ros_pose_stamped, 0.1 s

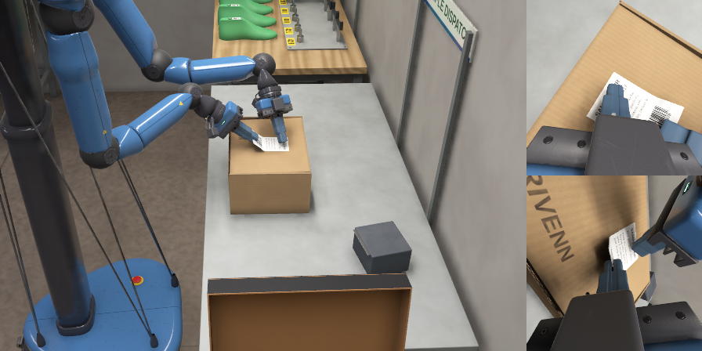R 504 -8 167, 78 -8 -62, 62 -7 78, 0. L 589 -20 163, 18 -62 -77, -96 -28 0, 0. Base. Camera 324 -1532 1137, 11 80 -59, 99 -13 1
right_pose: {position: {x: 0.5039, y: -0.0082, z: 0.1668}, orientation: {x: 0.669, y: 0.602, z: 0.292, w: 0.323}}
right_gripper: {position: 0.0003}
left_pose: {position: {x: 0.5888, y: -0.0201, z: 0.1630}, orientation: {x: 0.752, y: -0.564, z: 0.273, w: 0.206}}
left_gripper: {position: 0.0000}
base: {forward: 0.0000, left: 0.0000, turn_left: 0.000}

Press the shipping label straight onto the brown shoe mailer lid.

right_pose: {position: {x: 0.5041, y: -0.0082, z: 0.1675}, orientation: {x: 0.670, y: 0.602, z: 0.291, w: 0.322}}
left_pose: {position: {x: 0.5878, y: -0.0196, z: 0.1542}, orientation: {x: 0.752, y: -0.564, z: 0.273, w: 0.206}}
left_gripper: {position: 0.0003}
base: {forward: -0.0001, left: 0.0000, turn_left: 0.000}
